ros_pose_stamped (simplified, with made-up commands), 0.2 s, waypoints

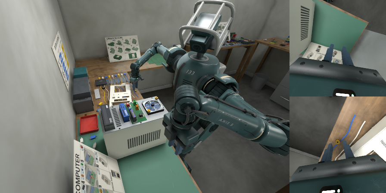R 289 -412 38, 0 0 -100, 76 65 0, 33. L 400 390 326, 0 0 -100, -14 99 0, 27. Base. Camera 607 616 759, -30 -74 -60, -93 36 2
right_pose: {position: {x: 0.2887, y: -0.4122, z: 0.0378}, orientation: {x: 0.420, y: 0.907, z: 0.001, w: 0.000}}
right_gripper: {position: 0.0330}
left_pose: {position: {x: 0.4000, y: 0.3896, z: 0.3256}, orientation: {x: 0.070, y: -0.998, z: 0.001, w: 0.002}}
left_gripper: {position: 0.0265}
base: {forward: 0.0000, left: 0.0000, turn_left: 0.000}

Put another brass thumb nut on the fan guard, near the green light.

right_pose: {position: {x: 0.2881, y: -0.4114, z: 0.0155}, orientation: {x: 0.397, y: 0.918, z: 0.003, w: 0.002}}
left_pose: {position: {x: 0.3998, y: 0.3897, z: 0.3257}, orientation: {x: 0.074, y: -0.997, z: 0.000, w: 0.000}}
base: {forward: 0.0002, left: 0.0005, turn_left: -0.001}
